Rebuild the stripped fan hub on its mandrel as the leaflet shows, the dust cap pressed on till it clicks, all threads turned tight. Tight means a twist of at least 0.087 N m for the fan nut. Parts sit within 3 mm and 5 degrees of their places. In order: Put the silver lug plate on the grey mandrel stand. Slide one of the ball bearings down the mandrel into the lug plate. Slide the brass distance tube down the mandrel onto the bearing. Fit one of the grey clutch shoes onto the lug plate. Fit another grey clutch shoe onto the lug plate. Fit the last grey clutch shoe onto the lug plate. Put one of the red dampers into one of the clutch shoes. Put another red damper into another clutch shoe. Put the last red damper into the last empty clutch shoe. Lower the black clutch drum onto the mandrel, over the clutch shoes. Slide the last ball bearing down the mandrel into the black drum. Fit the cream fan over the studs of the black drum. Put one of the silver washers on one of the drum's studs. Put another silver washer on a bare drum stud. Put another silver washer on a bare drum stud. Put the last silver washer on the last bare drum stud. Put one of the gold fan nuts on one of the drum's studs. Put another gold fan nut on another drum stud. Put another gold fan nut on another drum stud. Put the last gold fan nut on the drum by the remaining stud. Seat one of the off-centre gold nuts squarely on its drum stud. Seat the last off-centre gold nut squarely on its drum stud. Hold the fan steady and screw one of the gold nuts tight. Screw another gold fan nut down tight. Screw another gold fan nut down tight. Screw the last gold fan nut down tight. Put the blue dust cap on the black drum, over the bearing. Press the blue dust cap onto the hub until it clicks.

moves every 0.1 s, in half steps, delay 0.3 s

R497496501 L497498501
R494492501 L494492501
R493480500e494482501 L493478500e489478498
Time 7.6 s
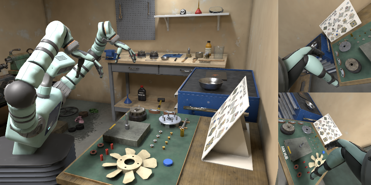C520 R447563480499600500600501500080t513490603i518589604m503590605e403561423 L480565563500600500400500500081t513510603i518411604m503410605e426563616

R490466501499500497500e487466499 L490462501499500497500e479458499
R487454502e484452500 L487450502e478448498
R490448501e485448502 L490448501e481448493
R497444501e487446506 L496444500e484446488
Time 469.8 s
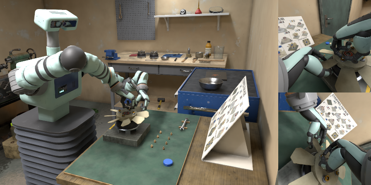C520 R485616511500600500595500468000t515531591i515549592m506538553e440540454 L496620517454576455430500572020t513483605i512438606m505464562e474617616

R498498499500434500500t500499500i500501500
R498498499499408502500
R498498499500398500500t500498500i500502500
R498498499502398501500t500497500i500503500
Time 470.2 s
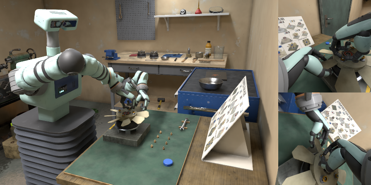C520 R485616511499600500599501487000t515531591i515549592m506538553e439542451 L496620517454576455430500572020t513483605i512438606m505464562e474617616

R498498499500400500500 Li500502500
R499496502503404499500e492562474
R502496501503402499500
R500498500502396501500m500499504
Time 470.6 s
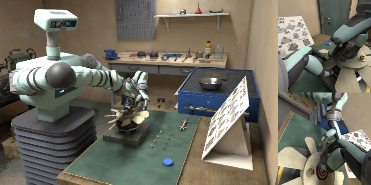C520 R485617511499600498581502559004t515528591i515552592m506538553e433551437 L496620517454576455430500572020t513484605i512439606m505464562e474617616

R496498502502394501500m500499506
R495498504502394501500m500499506
R498498503502424501500m500500504
R498498503502470501500
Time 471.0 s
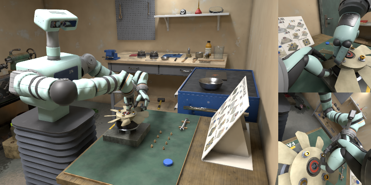C520 R486617511500600498517502599005t515527591i515553592m506537555e434564435 L496620517454576455430500572020t513484605i512438606m505464562e474617616

Rm500500502
R497496498500500500500m500500502
R497496498
Rm500500501
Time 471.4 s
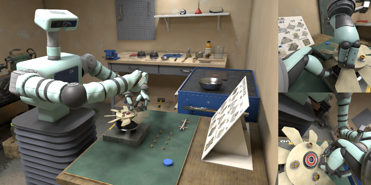C520 R486617512500600500473500596005t515527591i515553592m506536560e439571443 L496620517454576455430500572020t513484605i512438606m505464562e474617616

Rm500500501
Rt500503500i500496500
Rt500504500i500495500
Rt500504500i500495500
Rt500503500i500500499
Rt500498500i500499500
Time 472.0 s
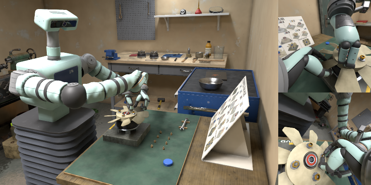C520 R486617512500600500473500596004t515527591i515552592m506536562e439571443 L496620517454576455430500572020t513484605i512438606m505464562e474617616

Rt500500498i501497498
Rt500502498i501495498m500500498
Ri501494497m500500497
Rt501503499i501494497
Rt501504498i501493497m500500497
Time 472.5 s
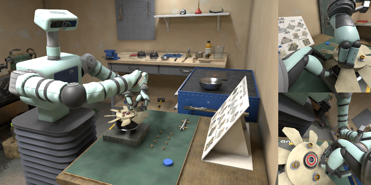C520 R486617512500600500473500596001t515530590i515550592m506536562e439571443 L496620517454576455430500572020t513484605i512438606m505464562e474617616

R497498498500502500500m500500497
R497498498500506500500
R498498496500522500500m500500497
R498498496500554500500t500505498
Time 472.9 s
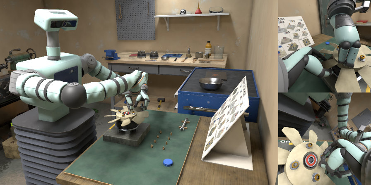C520 R486617512500600500473500596000t515530589i515549592m506536558e440571443 L496620517454576455430500572020t513484605i512438606m505464562e474617616

R498498496500580500500m500500497
R498498496501590498500e469452462
R498498496501592498500
R497498498501592498500m500501499
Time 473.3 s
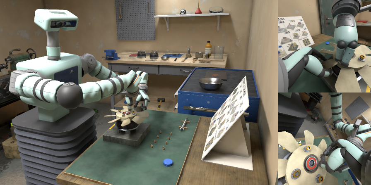C520 R486617512500600499502501600000t515530589i515549592m506536555e437570439 L496620517454576455430500572020t513483605i512438606m505464562e474617616

R495498497503592499500
R495498497503592499500
R496496500500592500500
R496496500501592498500
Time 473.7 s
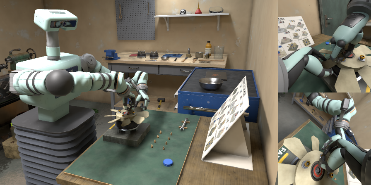C520 R486617511500600499566501575000t515531589i515549592m506537553e432556434 L496620517454576455430500572020t513483605i512438606m505464562e474617616

R496498500501592498500
R497498501500592500500
R497498501498582499500
R497496501497546498500
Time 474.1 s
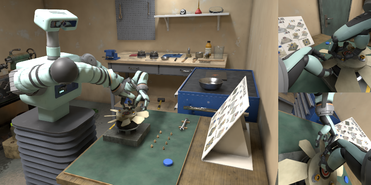C520 R485617511499600500599501514000t515530590i515549592m506537553e435548441 L496620517454576455430500572020t513483605i512438606m505464562e474617616

R497496501498514499500
hold
hold
hold
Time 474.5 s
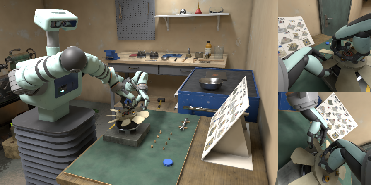C520 R485617511499600500595501468000t515530590i515548592m506537553e440541454 L496620517454576455430500572020t513483605i512438606m505464562e474617616

hold
hold
R497496501
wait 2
R496496500500484500500t500504498i501496498
R496496500500464500500t500501500i500499500
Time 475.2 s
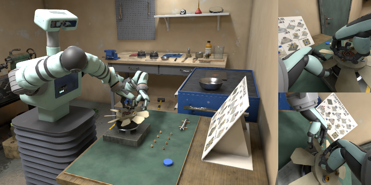C520 R485617511499600500595501468000t515530590i515548592m506537553e440540455 L496620517454576455430500572020t513483605i512438606m505464562e474617616

R496496500500436500500t500499500i500501500
R498496499500408500500t500498500i500502500
R498498496500396500500t500497500i500503500
R498500496502396501500i500503500m500500501
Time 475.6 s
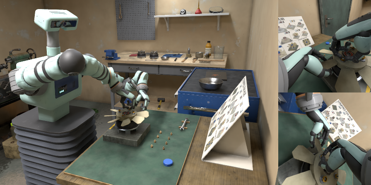C520 R485616511499600500599501487000t515530590i515549592m506537553e439542451 L496620517454576455430500572020t513484605i512438606m505464562e474617616

R498500499502398501500m500500502
R500498500503402499500i499501499
R502496501503402499500
R499498502502396501500m500499503
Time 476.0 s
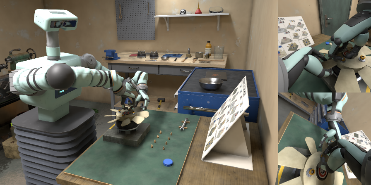C520 R485617511499600498580502560004t515528590i515552592m506537553e433551436 L496620517454576455430500572020t513484605i512439606m505464562e474617616

R496498502502394501500m500500505
R498498503502398501500m500500505
R498498503502430501500m500500504
R496498502501472503500m500500503
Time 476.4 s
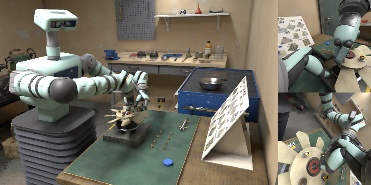C520 R486617511500600498515502599005t515527590i515553591m506537556e434563435 L496620517454576455430500572020t513484605i512439606m505464562e474617616

Ri500499500
R496496500500500500500
Rt500501500
Rt500504500i500496500
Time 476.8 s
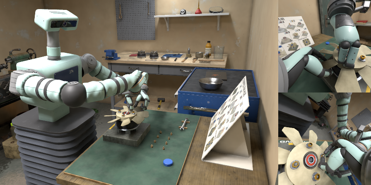C520 R486617512500600500474500596005t515527590i515553591m506537561e439570443 L496620517454576455430500572020t513484605i512439606m505464562e474617616

Ri500496500
Ri500495500
Rt500503500i500501500
Rt500500501i500501500
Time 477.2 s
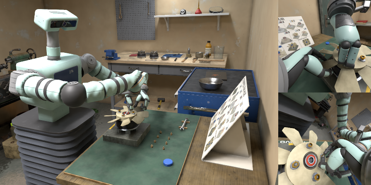C520 R486617512500600500474500596002t515529590i515550591m506537562e439570443 L496620517454576455430500572020t513484605i512439606m505464562e474617616

Rt500500499i500497499
Rt501501498i501495498m500500498
Rm500500497
Rt501504498i501494497
Rm500500497
R497498498500504500500t500505498i501494497
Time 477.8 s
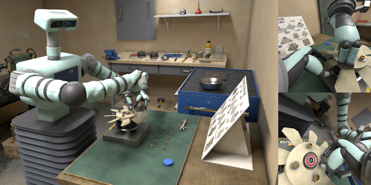C520 R486616512500600500474500596000t515530590i515549592m506537561e440570443 L496620517454576455430500572020t513484605i512438606m505464562e474617616

R497498498500512500500m500500497
R498498496500540500500
R498498496498572499500i501493497m500500497e470472458
R498498496500590500500
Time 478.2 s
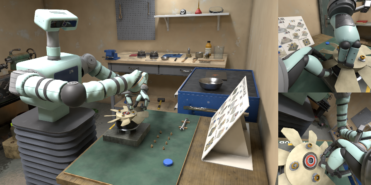C520 R486617512500600500476500597000t515530590i515549592m506537558e439570443 L496620517454576455430500572020t513484605i512438606m505464562e474617616

R498498496501592498500
R498498496501592498500m500501498
R495498497503592499500
R494498499503590499500
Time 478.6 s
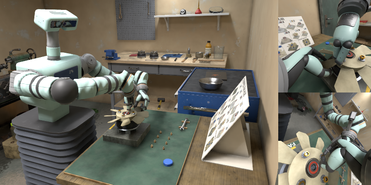C520 R486617512499600499531502595000t515530590i515549592m506537554e434564436 L496620517454576455430500572020t513483605i512438606m505464562e474618616

R494498499501592498500
R496498500501592498500
R496496500501592498500
R496496500500592500500
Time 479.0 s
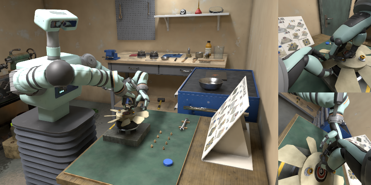C520 R486617511499600499585501553000t515530590i515549592m506538553e432549436 L496620517454576455430500572020t513483605i512438606m505464562e474618616

R494498501500590500500
R494498501498560499500
R497496501498524499500
hold
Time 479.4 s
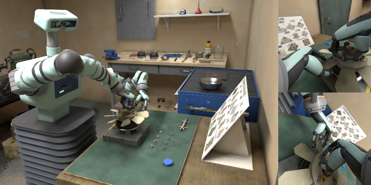C520 R485617511499600501599501486001t515530590i515548592m506538553e437542448 L496620517454576455430500572020t513483605i512438606m505464562e474618616

Ri501495497
Rt501503498i501496498
R497496501500488500500t500501499i500498499
R497496501500470500500t500499500i500501500
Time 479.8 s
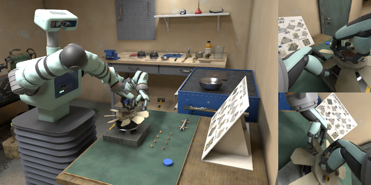C520 R485617511499600500595501467001t514530590i515548592m506538553e440538456 L496620517454576455430500572020t513483605i512438606m505464562e474618616

R496498500500444500500t500499500e482524445
R497498498500420500500t500498500i500502500
R497498498500408500500t500497500i500503500
R498498499502406501500t500498500
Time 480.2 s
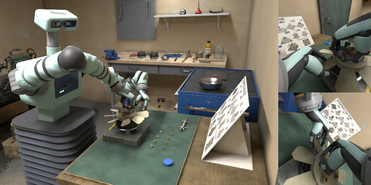C520 R485616511499600500599501484001t514529590i515548592m506538553e439540453 L496620517454576455430500572020t513483605i512438606m505464562e474618616

R498498499503406499500
R500498500503408499500i499502500m500500501
R500498500500408500500i499501500m500499504
R500496500500406500500m500500505
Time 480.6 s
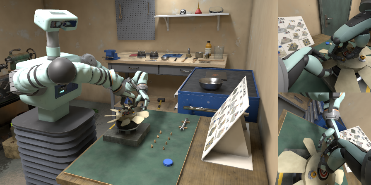C520 R485617511499600499586502551005t514527590i515551592m506538553e433547439 L496620517454576455430500572020t513484605i512438606m505464562e474618616

R499496502502404501500m500500505
R498498503503404502500m499500505
R496498502502404501500
R496498502500406500500m500499503
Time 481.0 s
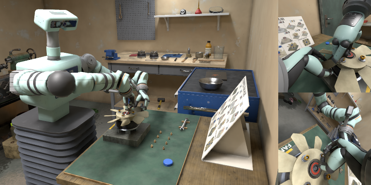C520 R486616511500600498532502595006t514527590i515553592m506537557e433557435 L496620517454576455430500572020t513484605i512438606m505464562e474618616

R496498502499434502500
R496498502499472502500
Rm500500501
hold
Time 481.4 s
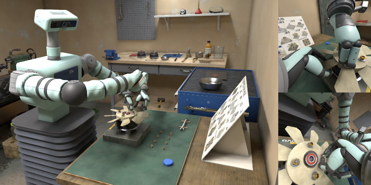C520 R486617512501600500464500593005t514527590i515553592m505537561e440569443 L496620517454576455430500572020t513483605i512438606m505464562e474618616

hold
hold
R497500501t500503500i501495499
R497500501500502500500t500504500
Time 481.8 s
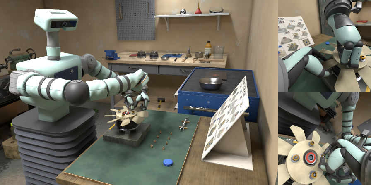C520 R485617512500600500458500591005t514527590i515553592m505536562e442569446 L496620517454576455430500572020t513483605i512438606m505464562e474618616

R496500500500506500500t500504500i501495500
R497500498500512500500t500503500i499500500
R497498498500518500500t500501499i500497499
R497500498500522500500t502507496i502491495m500500498
R498500499501534498500i502491495m500500497e486492477
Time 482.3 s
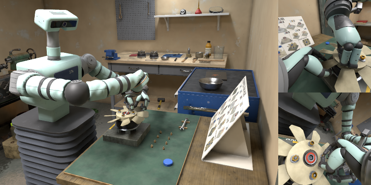C520 R485617512500600499460501591000t514530590i515549592m505536562e442570446 L496620517454576455430500572020t513483605i512438606m505464562e474618616

R498498499501546498500t502508496i502490495
R497498498502552501500t501509496m500500497
R497498498502554501500i501490494m500500497
R497498498501552498500t501510495i500489494
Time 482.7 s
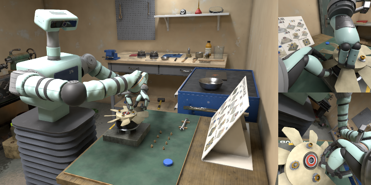C520 R486617512500600499478501598000t515530590i516548591m505536561e439568442 L496620517454576455430500572020t513483605i512438606m505464562e474618616

R497500498501552498500
R497500498500552500500t502512494i500488493m500501498e488456493
R497500498500552500500
R497498498500554500500t504513494i498487492
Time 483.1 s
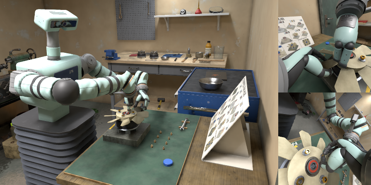C520 R486617512500600500518500598000t514530590i518548592m505537557e435564436 L496620517454576455430500572020t513483605i512438606m505464562e474618616

R498498496500554500500
R498500496500552500500t505514492i502485490m500500499
R498500496500552500500
R497500498500552500500i502484489m500500499
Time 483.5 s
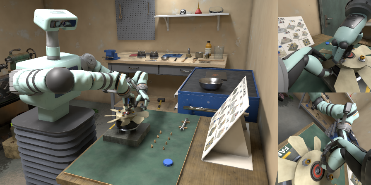C520 R485617512500600499555501583000t513530590i516548592m505537555e432553435 L496620517454576455430500572020t513483605i512438606m505464562e474617616

R497500498500554500500t505515491m500500499
R498498496499554497500
R498498496499554497500t505516491i503483488m500500499
R497498498500554500500
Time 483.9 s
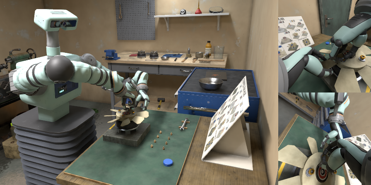C520 R485617512499600500583501555000t513531590i516549592m505537555e432545438 L496620517454576455430500572020t513483605i512438606m505464562e474617616

R497500498500550500500
R497500498498530499500
hold
R498500496500502500500t508517490i503483487m500500499
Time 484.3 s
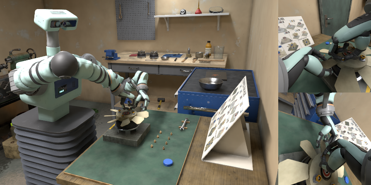C520 R485617512500600500598500518000t512530590i516549593m506537554e435543444 L496620517454576455430500572020t513483605i512437606m505464562e474617616

hold
R498498496t506513493i502486491
R498496496t502505498i500495497m500500501
R499494494500498500500t500499500i500501500m500500501
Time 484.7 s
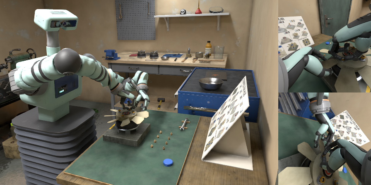C520 R485617512500600500600500504000t511530590i516549593m506537553e437541447 L496620517454576455430500572020t513483605i512437606m505464562e474617616

R499494494500486500500
R498494496500468500500t499498500i500502500
R497496498500444500500t499497500i500503500
R497498501500428500500t500498500i500503500
R497500501500420500500t502499500m500499504
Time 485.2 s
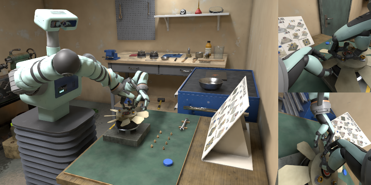C520 R485617511500600500599500512001t511529590i516549593m506537553e436541446 L496620517454576455430500572020t513483605i512438606m505464562e474617616

R499498502500424500500t503499500i499501499m500499506
R502496501501454498500m500499506
R500496500503484499500t502500500m500500505
R497496501t501500500
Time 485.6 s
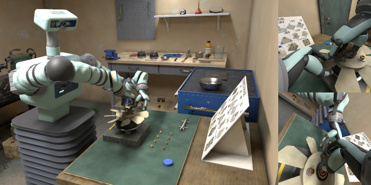C520 R485617511499600499579501562005t512527590i516552593m506537555e432546438 L496620517454576455430500572020t513483605i512438606m505464562e474617616

Rt501500500
Rt501502500i500497500m500500501
R498500499t501504500i501495500
R498502499t500504500
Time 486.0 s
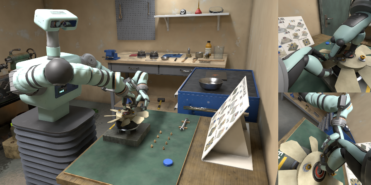C520 R486617511500600500569500572005t514527590i515553592m506536561e431547437 L496620517454576455430500572020t513483605i512438606m505464562e474617616

Rt500503500i501495500
R497500501t500501499i500497499
R497500501500506500500t500502498i500496497m500500499
R497500501500512500500m500500498
R497500501500516500500t501504498i501496498
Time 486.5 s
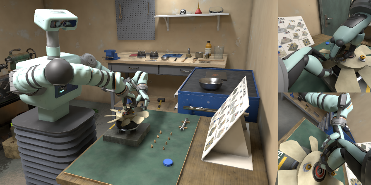C520 R486617511500600500569500572000t515530590i516549592m506536562e432548437 L496620517454576455430500572020t513483605i512438606m505464562e474617616

R496500500500520500500t501504499
R496498500500522500500e504490509
R497498501498524499500
R497500501498524499500t501505498i501495498m500500498
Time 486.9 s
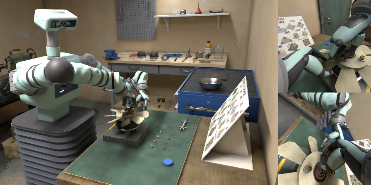C520 R486617511499600500575500566001t514529590i515548591m506536560e432547437 L496620517454576455430500572020t513483605i512438606m505464562e474617616

R497500501500522500500
R498498499500522500500t502506497i501494497
R497498498500524500500
R496500500500524500500t502508497i501493497m500501499
